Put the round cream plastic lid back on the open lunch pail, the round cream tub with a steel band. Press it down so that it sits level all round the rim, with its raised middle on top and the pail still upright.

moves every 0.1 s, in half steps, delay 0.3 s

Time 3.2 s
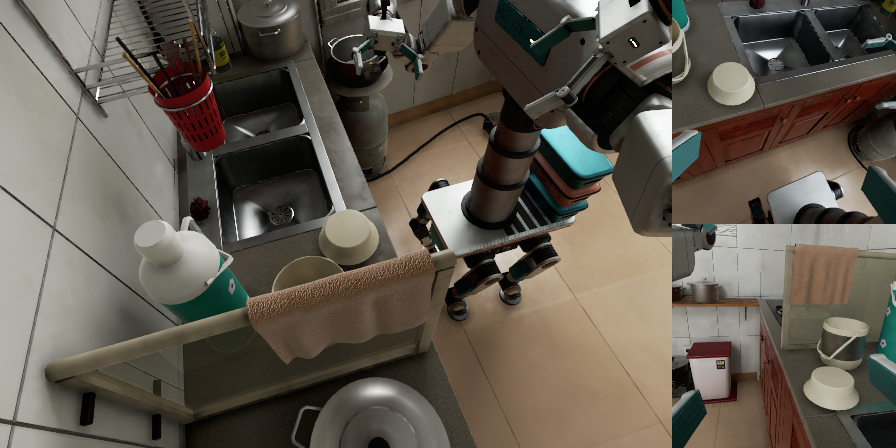C555 R518647465505515401404474491144e551703569 L572607394440576525529492595144e607605308

hold
L482502498501496498500
L455504496499488497500
L422514496499482496500
L395528494497476495500
L382546494497474495500
L381560492497472495500
L385574493497470495500
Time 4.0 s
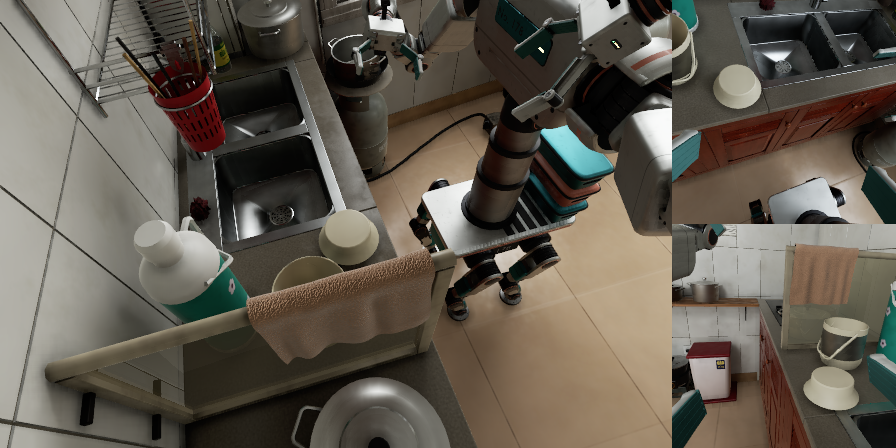C555 R518647465505515401404474491144e551703569 L562609394440578519521492597144e602603310

L391582493497470495500
L395590494497468495500
L399596493497468495500
L406600493497468495500
L409604494497468495500
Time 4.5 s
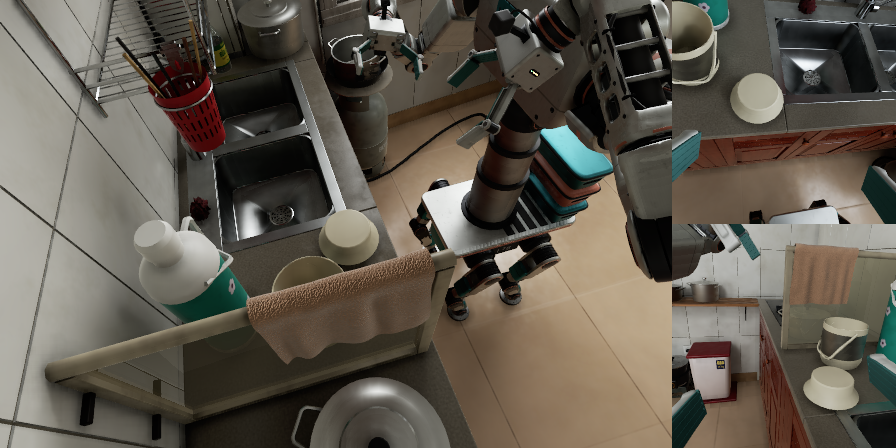C555 R518647465505515401404474491144e551703569 L538624392442581506499493600144e590606313

L413606496497468495500
L414608494497468495500
L414610494497468495500
L414610492497468495500e443534534
L416612492497470495500e449518534
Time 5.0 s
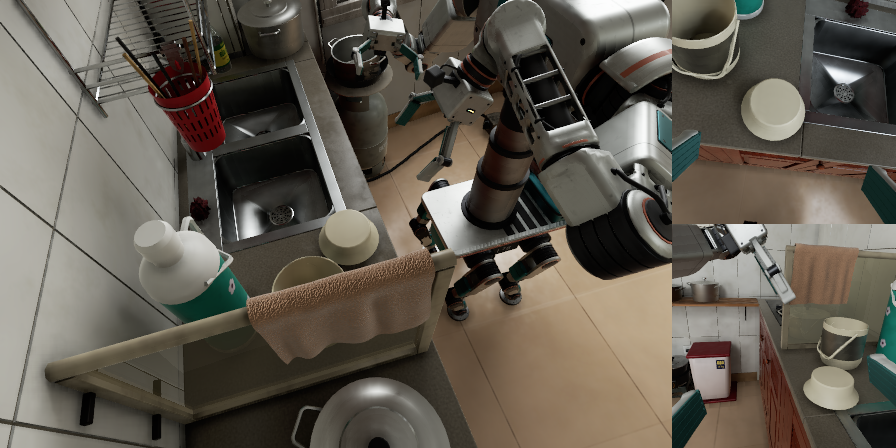C555 R518647465505515401404474491144e551703569 L519646391447584491476495597144e577612319

L420612489497472495500e456508532
L423612486497474495500e458510533
L426612481499476496500e463512530
L435606479499482496500e469522526
L446596479501488498500e477532518
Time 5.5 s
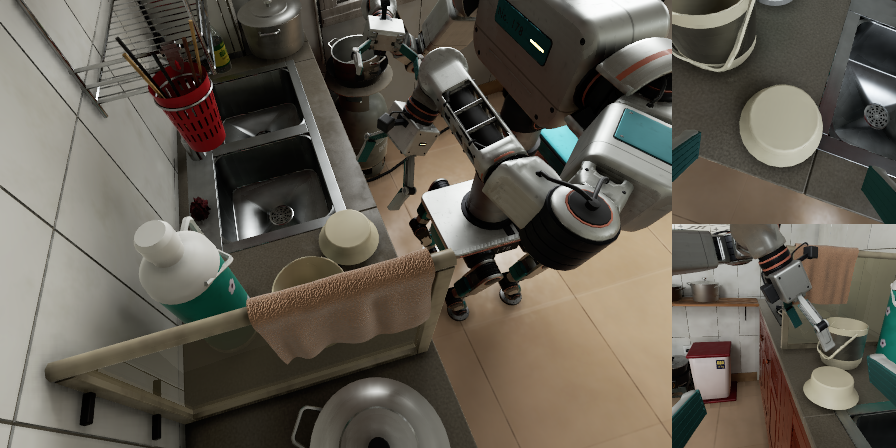C555 R518647465505515401404474491144e551703569 L502669389454586478456499590144e566616326

L463570484e489532507
hold
hold
L498502499
hold
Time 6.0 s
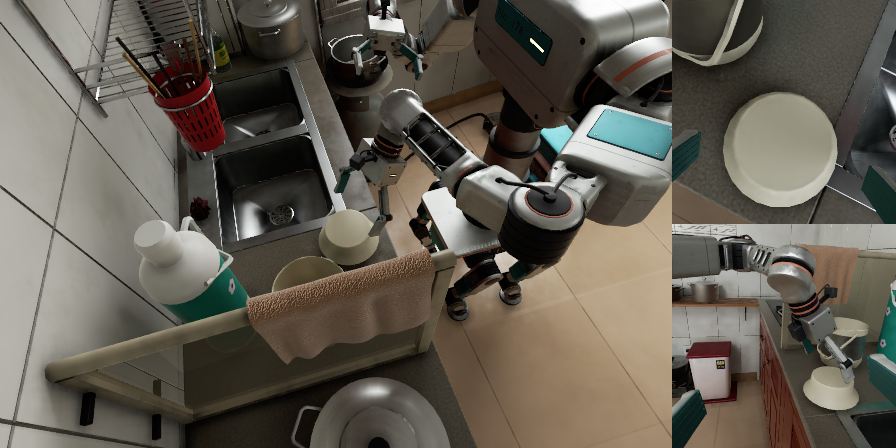C555 R518647465505515401404474491144e551703569 L492687386458587474448500585144e561622330

hold
L489520494e496500505
L480538490e493502508
L471554485
L471556485
L479546487
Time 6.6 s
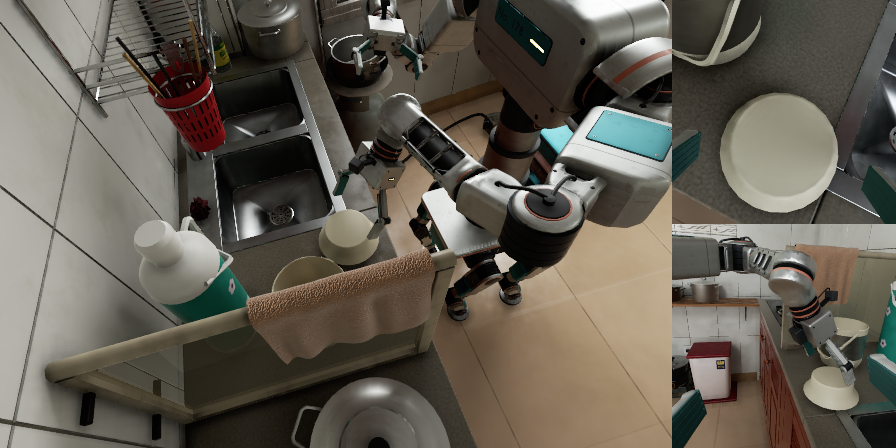C555 R519647465505515401404474491144e551703569 L491688385458587474448500586144e561622330

L486532491
hold
L496506499
hold
L500500500500500500460
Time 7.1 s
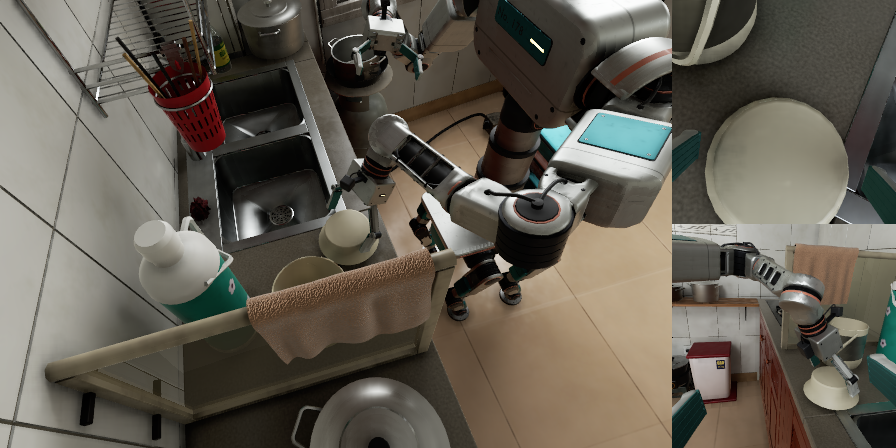C555 R518647465505515401404474491144e551703569 L486698382458587475448500585144e561626331

L500500500500500500460
L500500500500500500460
L500500500500500500460
L500500500500500500460
L500500500500500500490
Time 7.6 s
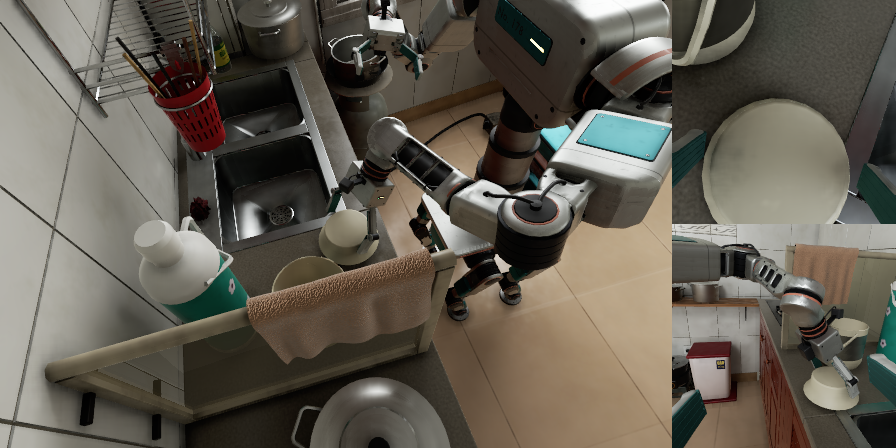C555 R518647465505515401404474491144e551703569 L486698382458587475448500586115e561626331

L500500500500500500490
L500500500500500500490
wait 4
L500478500
L501452498500498500500
L497414495500494500500
L499392491500488500500
L497376489500480500500
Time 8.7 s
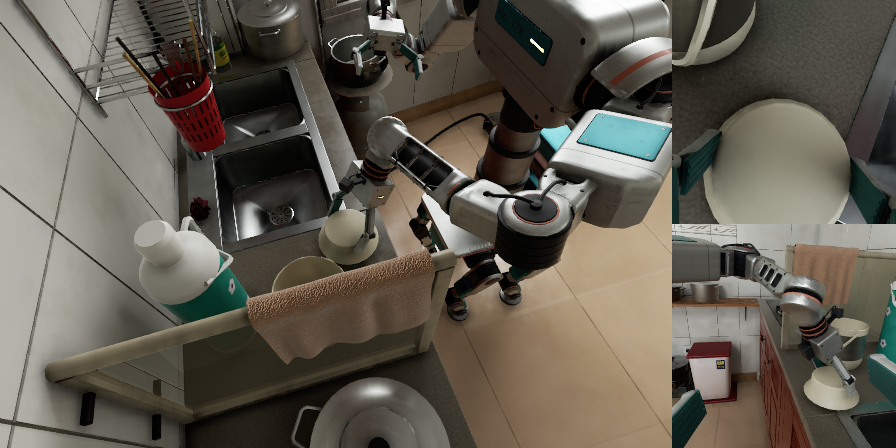C555 R518647465505515401404474491144e551703569 L486695382458587474448500585115e561625331

L497372484498474499500
L490374472498470499500
L485380455498468499500
L478400430500466500500
L473420407500466500500
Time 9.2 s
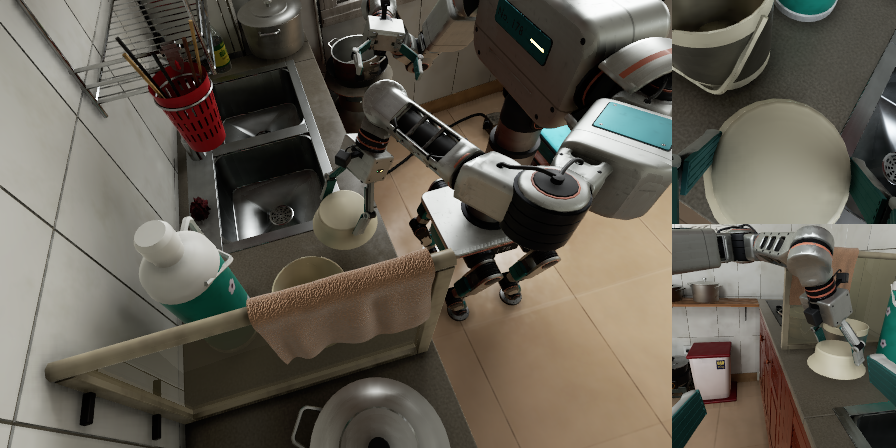C555 R518647465505515401404474491144e551703569 L485671379462587469437500578115e561610333

L466448389500466500500
L463468379500466500500
L461486378500468500500
L460494380497468501500
L466500395497472501500
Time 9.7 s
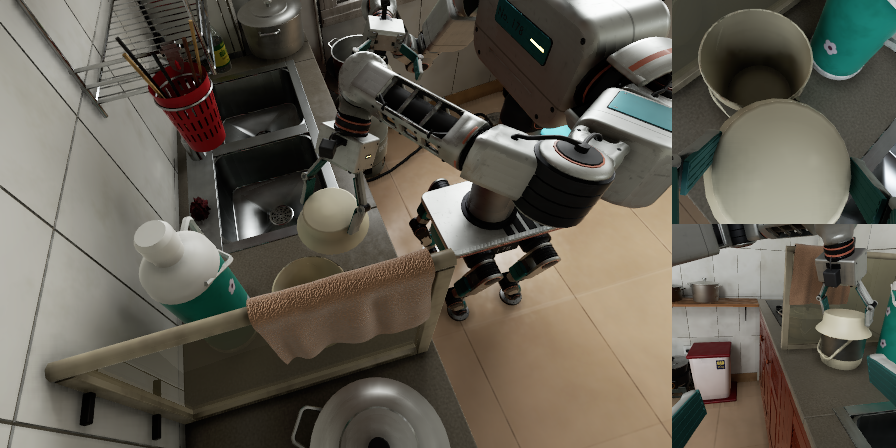C555 R519647465505515401404474491144e551703569 L479656361471587461420500560115e563602333

L474502416497474501500
L485502449
hold
L498500493
hold
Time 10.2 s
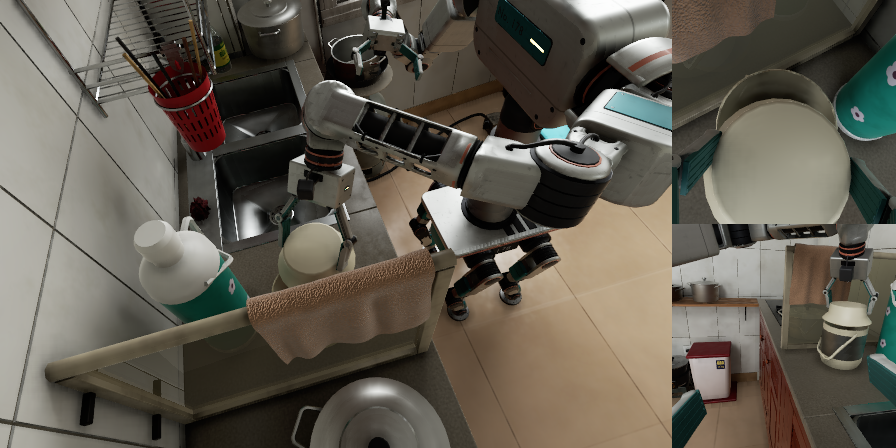C555 R518647465505515401404474491144e551703569 L472655340480587456410500543115e562603334

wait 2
L495504484
L490508465
L485516449
L485522447
L489524461499500502500
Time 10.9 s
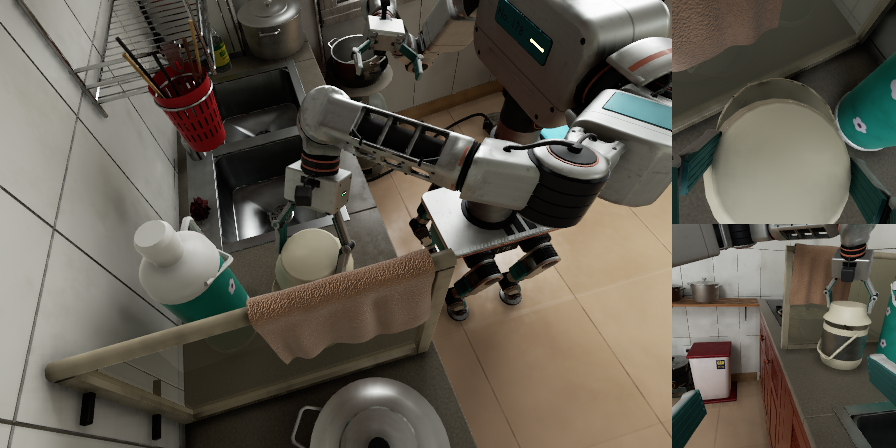C555 R518647465505515401404474491144e551703569 L472656338480587455409500542115e562603334

L495526477
L499524491
L499522496
L501518498
L500516500
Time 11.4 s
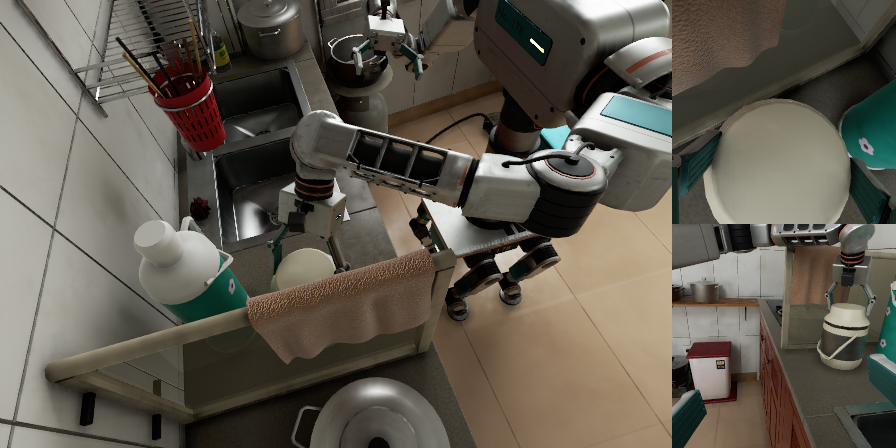C555 R518647465505515401404474491144e551703569 L469660330479587455409500542115e563607332

L500516500
L500518500
hold
hold
L500508500
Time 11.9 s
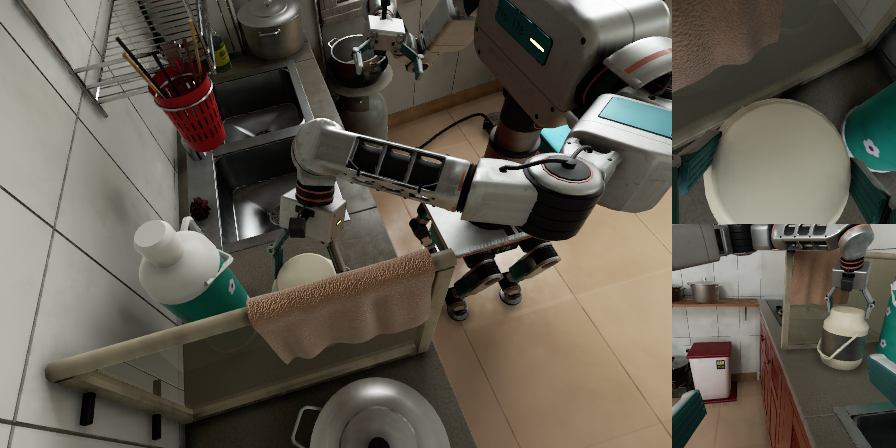C555 R519647465505515401404474491144e551703569 L469662330480587454409502543115e562608332

L500502500503498503517
L500500500
hold
hold
L501496503
L505480510
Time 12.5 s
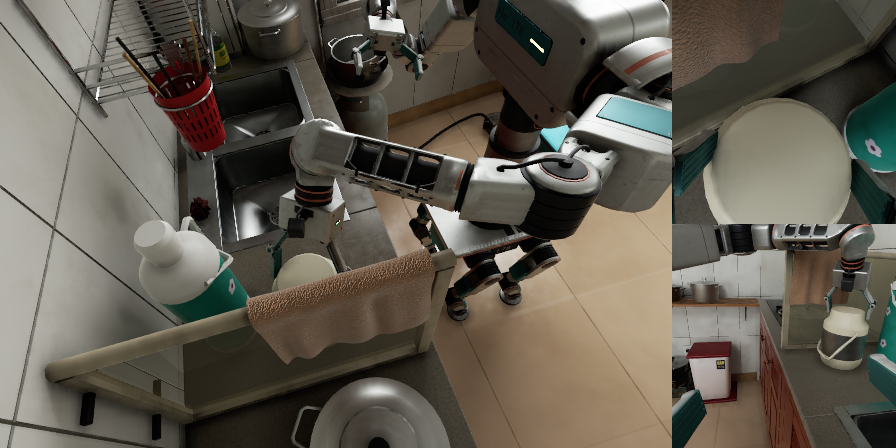C555 R518648465505515401404474491144e551703569 L469663330480587455409501542133e562608332

L510458522
L518428537
L523410547
L525398552
L525398554
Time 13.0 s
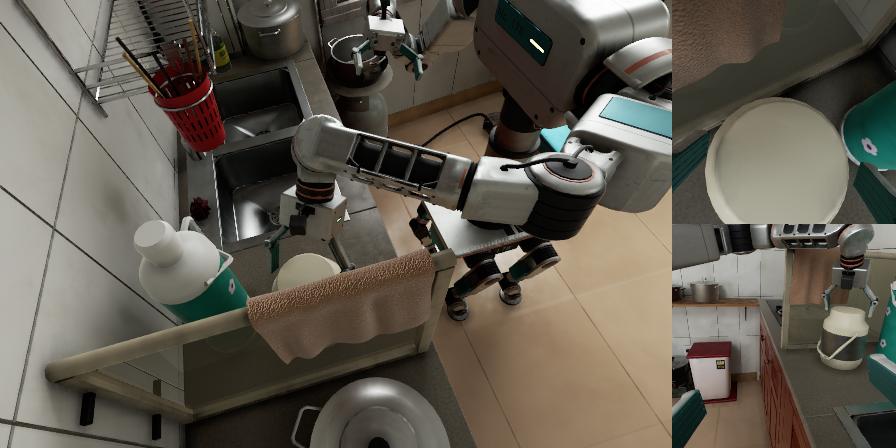C555 R518647465505515401404474491144e551703569 L470659332479587455409500542133e563604332

L520408548
L516426541
L511454525
hold
hold
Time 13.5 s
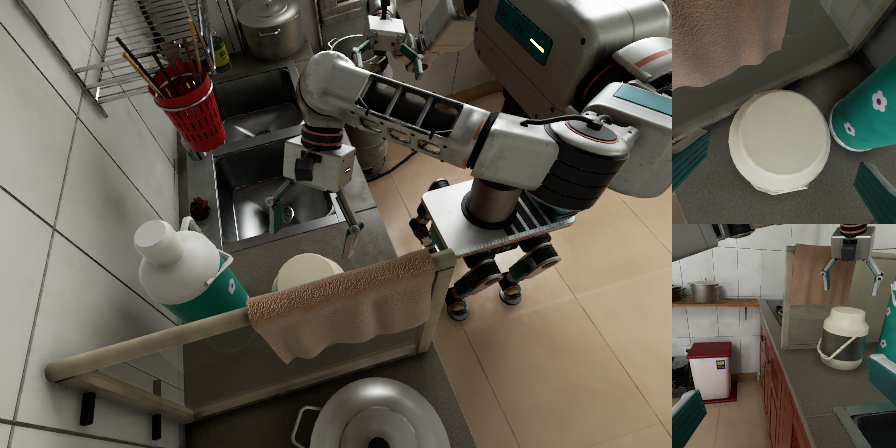C555 R519647465505515401404474491144e551703569 L475639342479587455409500542133e564592337

hold
L500500500
hold
hold
hold
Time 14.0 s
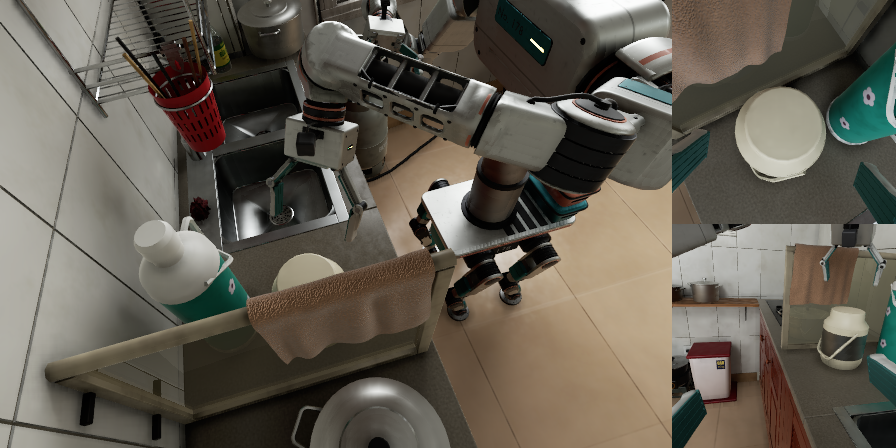C555 R518647465505515401404474491144e551703569 L476634344480587455409500542133e565590338

hold
hold
hold
hold
hold
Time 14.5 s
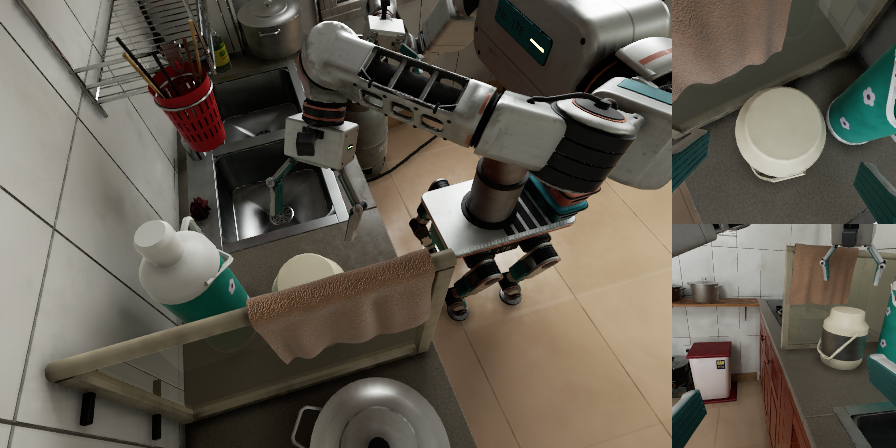C555 R518647465505515401404474491144e551703569 L476634344480587455409500542133e565590338

done
